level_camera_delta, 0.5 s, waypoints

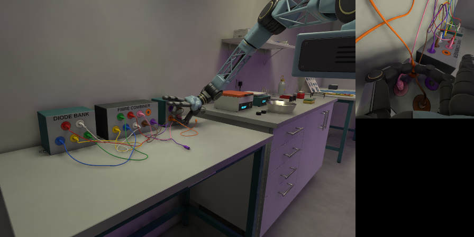R -15 277 1137, -80 52 -31, -39 -84 -38, 3, tips 0 -17 161, 30 117 164, 0 9 159, -30 125 156. Camera 330, 0 24 97, 100 -2 0

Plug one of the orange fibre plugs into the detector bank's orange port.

R500501500501503501510t500499496i500507494m500512501r500500501
